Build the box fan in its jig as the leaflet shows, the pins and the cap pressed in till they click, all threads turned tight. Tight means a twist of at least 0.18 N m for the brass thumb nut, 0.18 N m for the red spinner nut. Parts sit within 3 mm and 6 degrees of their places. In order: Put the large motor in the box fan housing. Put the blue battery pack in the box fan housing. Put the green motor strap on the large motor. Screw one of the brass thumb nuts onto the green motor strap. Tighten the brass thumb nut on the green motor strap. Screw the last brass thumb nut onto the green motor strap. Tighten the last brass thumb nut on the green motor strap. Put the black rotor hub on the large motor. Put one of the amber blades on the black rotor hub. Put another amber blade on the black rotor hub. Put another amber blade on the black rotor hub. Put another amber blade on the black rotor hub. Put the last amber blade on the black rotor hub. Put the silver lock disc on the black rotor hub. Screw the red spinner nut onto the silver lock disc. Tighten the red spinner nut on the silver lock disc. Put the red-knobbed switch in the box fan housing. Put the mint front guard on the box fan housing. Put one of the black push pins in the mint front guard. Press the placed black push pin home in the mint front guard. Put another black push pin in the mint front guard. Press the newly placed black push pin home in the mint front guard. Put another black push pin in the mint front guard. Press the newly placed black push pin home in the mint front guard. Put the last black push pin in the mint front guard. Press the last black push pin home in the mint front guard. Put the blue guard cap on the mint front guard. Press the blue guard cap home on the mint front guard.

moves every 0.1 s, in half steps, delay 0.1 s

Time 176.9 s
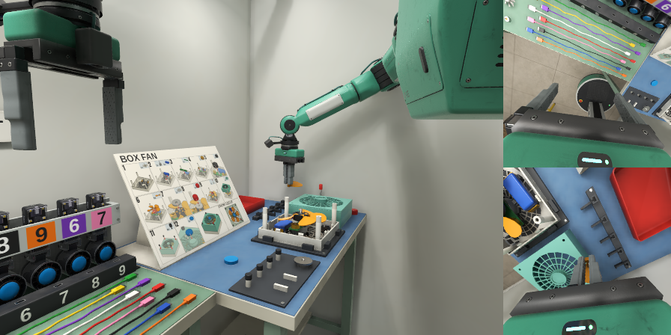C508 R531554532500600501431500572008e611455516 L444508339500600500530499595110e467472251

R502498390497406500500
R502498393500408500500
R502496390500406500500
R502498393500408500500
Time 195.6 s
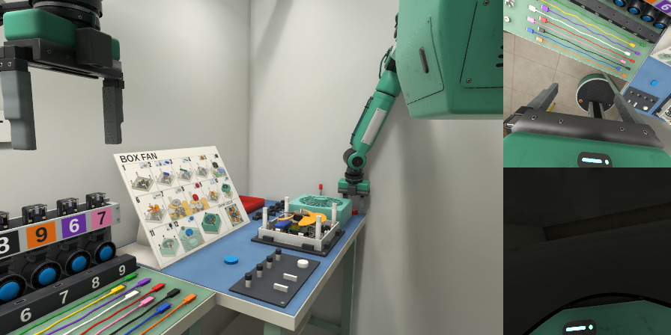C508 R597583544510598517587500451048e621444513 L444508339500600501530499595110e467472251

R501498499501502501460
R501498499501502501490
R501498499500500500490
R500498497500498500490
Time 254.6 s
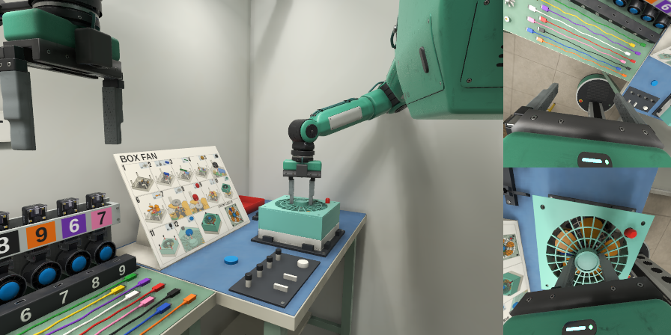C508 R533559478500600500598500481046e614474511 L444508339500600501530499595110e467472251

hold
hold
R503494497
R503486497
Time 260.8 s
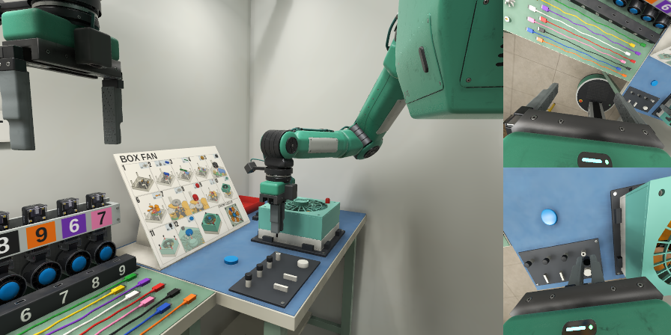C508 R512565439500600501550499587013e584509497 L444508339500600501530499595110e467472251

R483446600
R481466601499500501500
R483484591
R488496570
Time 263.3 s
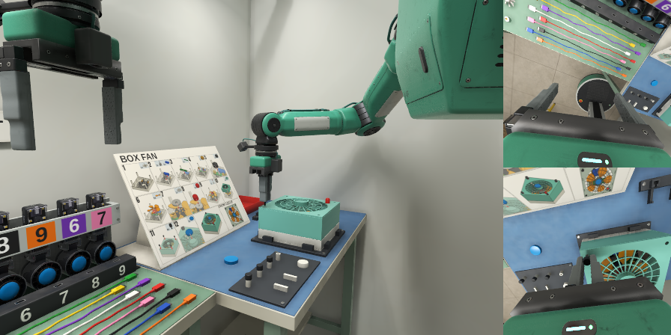C508 R506555470500600500550500587013e591493507 L444508339500600501530499595110e467472251

R501508499
R501508499
R503510497
R501512499
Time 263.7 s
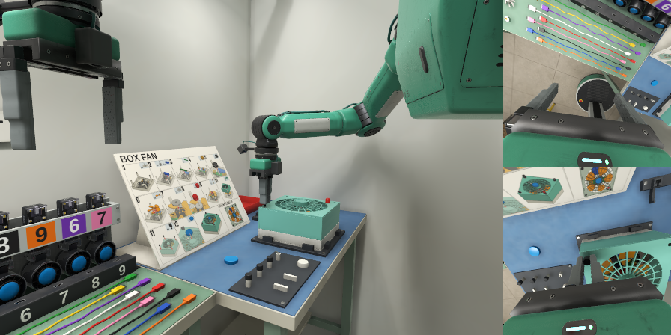C508 R506557471500600500550500587013e591493507 L444508339500600501530499595110e467472251

hold
hold
R501502499
R501500499500500500511
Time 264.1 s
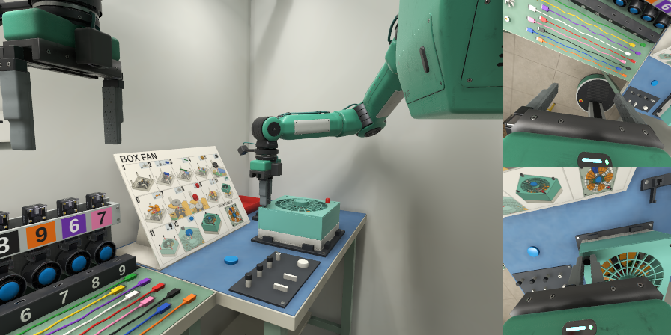C508 R506558471500600500550500587013e591494507 L444508339500600501530499595110e467472251

hold
hold
R503498497
R503494497
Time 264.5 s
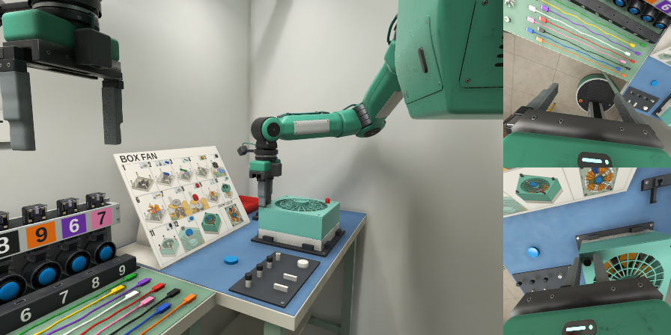C508 R506558471500600500550500587024e591494507 L444508339501600501530499595110e467472251

R503482497
R501472499
R501476499
hold
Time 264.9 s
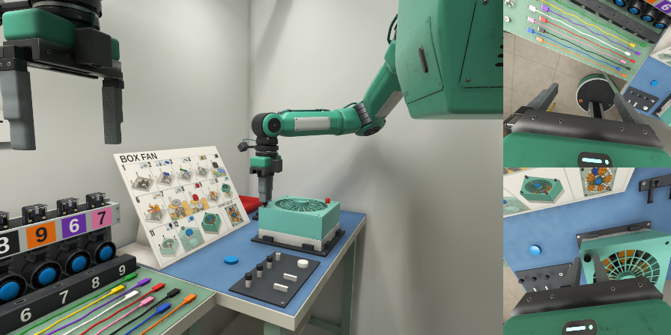C508 R506554470500600500550500587024e591493507 L444508339500600501530499595110e467472251

hold
R501498499500500500476
hold
hold
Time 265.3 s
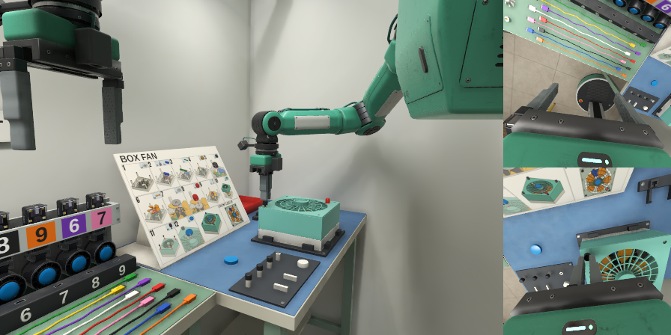C508 R506554470500600500550500587000e591492508 L444508339500600501530499595110e467472251

hold
R501500499
R501504499
R501510499
R501518499
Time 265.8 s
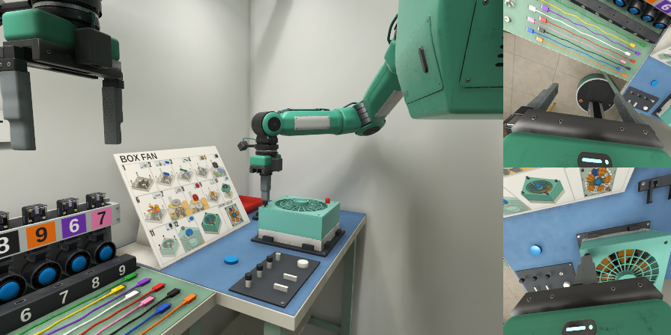C508 R506555470500600500550500587000e591493507 L444508339500600501530499595110e467472251

R503524500
R503532500
R503538500
R503532500499500499500
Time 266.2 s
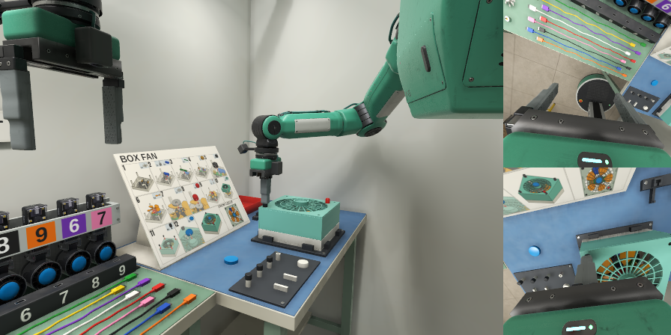C508 R506557470499600501550500587000e591494507 L444508339500600501530499595110e467472251

hold
hold
hold
R503514500
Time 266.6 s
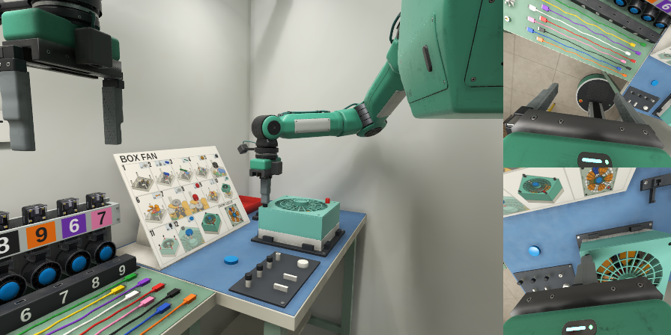C508 R506557470500600500550500587000e590494507 L444508339500600501530499595110e467472251

R503498500
R503488500
R501482499
R503482486
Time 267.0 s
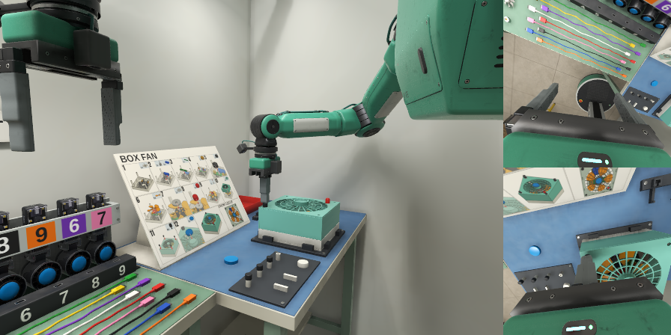C508 R505556471500600500550500587000e590494507 L443508340501600500530499595110e467472251

R504488472
R502494449
R502502428500500500529
R502514407
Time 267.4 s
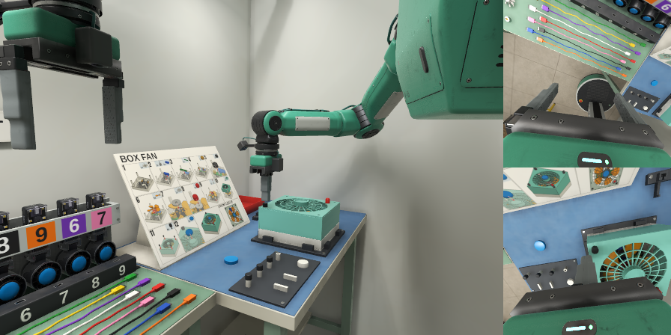C508 R506554463500600500550500587000e589495506 L444508339500600501530499595110e467472251

R502528393
R503544384e451568450
R504556386503500500500
R502562395
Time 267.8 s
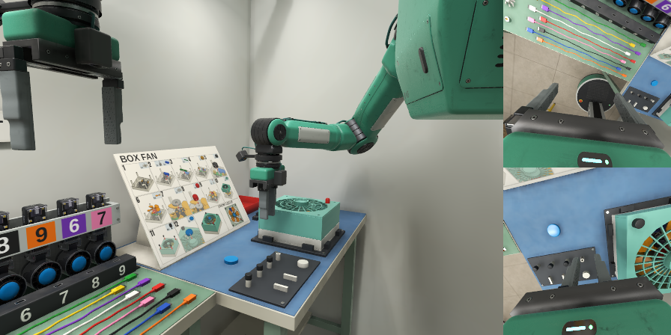C508 R506561441500600500550500587029e581507498 L444508339500600501530499595110e467472251

R503558411
R501546439
R502534460
R502518479
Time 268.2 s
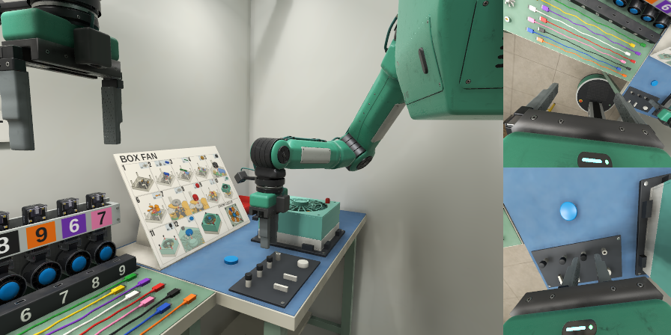C508 R506572425500600501550499587029e575519487 L444508339500600501530499595110e467472251

R502508490
hold
hold
hold
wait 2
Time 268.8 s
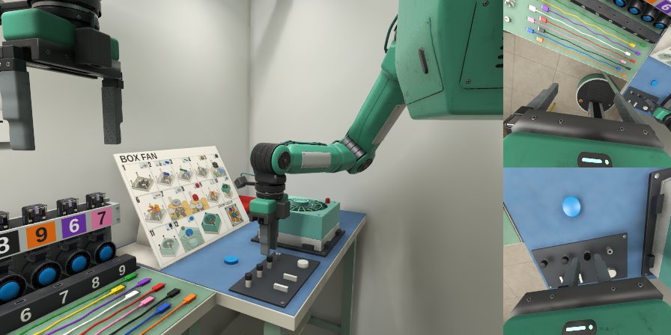C508 R506574423500600501550499587029e574521485 L444508339500600501530499595110e467472251

R503498503
hold
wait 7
R501504499
R503510497
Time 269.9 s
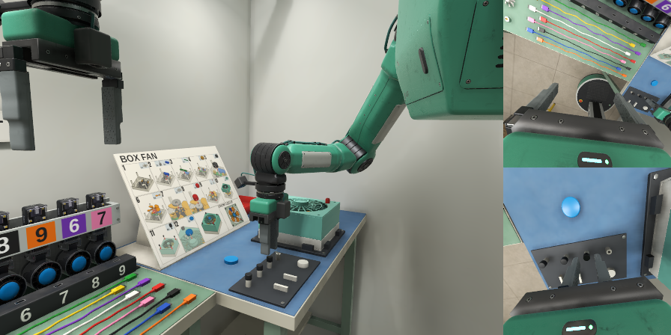C508 R506574423500600501550499587029e575521485 L444508339500600501530499595110e467472251

R506518497
R506522497
R504520499
R501514499
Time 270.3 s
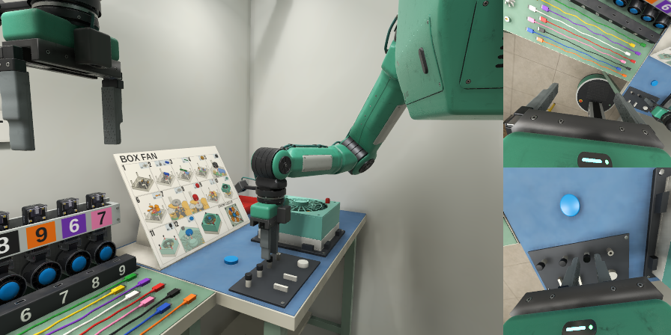C508 R506577423500600501550499587029e575521484 L444508339500600501530499595110e467472251

R501506499
hold
hold
R501498501500500500471
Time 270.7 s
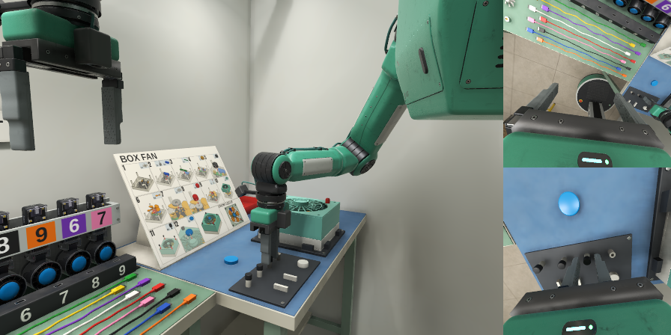C508 R507580423500600501550499587029e576522484 L444508339500600501530499595110e467472251

hold
hold
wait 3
R501494499
R501490499
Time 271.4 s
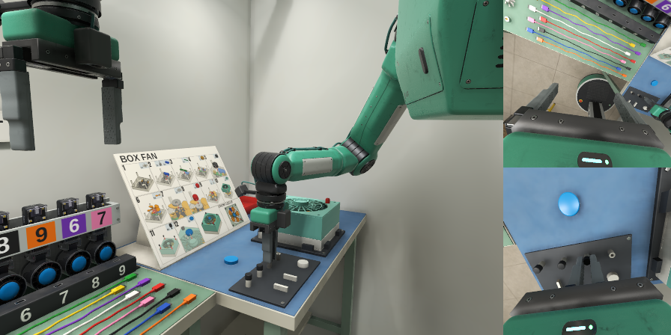C508 R506579423500600501550499587013e576522484 L444508339500600501530499595110e467472251

R501484499
R503482500
R503480500
R504476502500498500500
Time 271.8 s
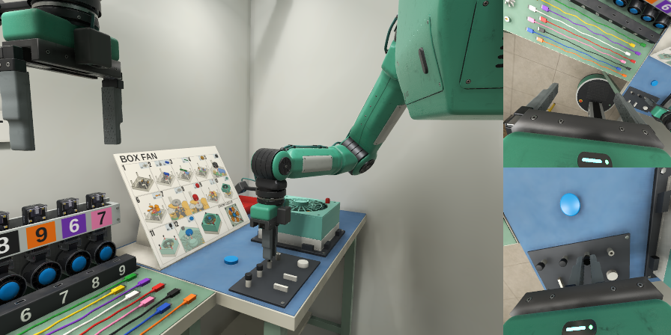C508 R506577423500600501550499587013e575521484 L444508339500600501530499595110e467472251

R510460508500490500500
R520442517500478500500
R537428529500460500500
R553422541499442499500e521428568
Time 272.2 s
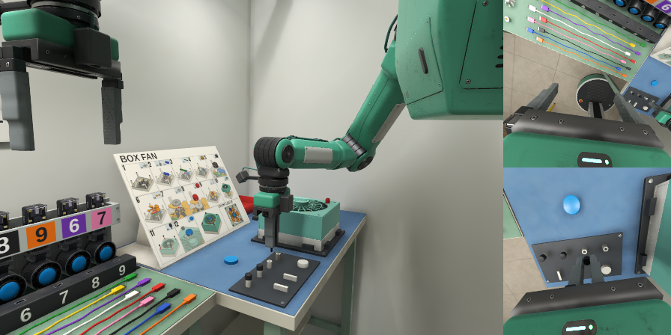C508 R508569424500600501543499590013e576518487 L444508339501600501530499595110e467472251

R568430551499426499500
R574444557499418499500
R579466560500412500500
R578482562500412500500
